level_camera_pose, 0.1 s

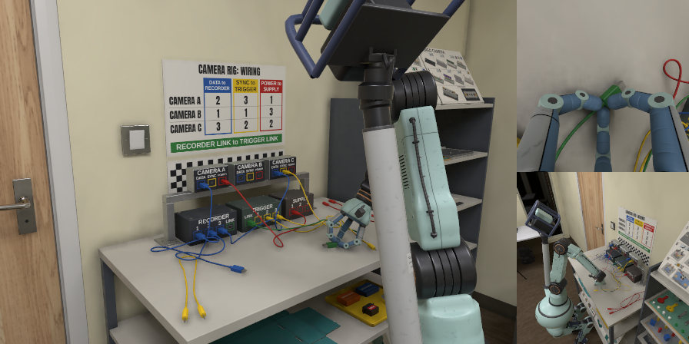R 232 440 1096, -53 83 -16, -65 -28 71, 8, tips 0 -10 132, 14 8 131, -9 6 133. Base. Camera 1296, 0 20 98, 100 0 0
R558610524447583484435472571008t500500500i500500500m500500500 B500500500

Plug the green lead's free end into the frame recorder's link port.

R558610524447583484435472571000t500503498i496498499m505496497
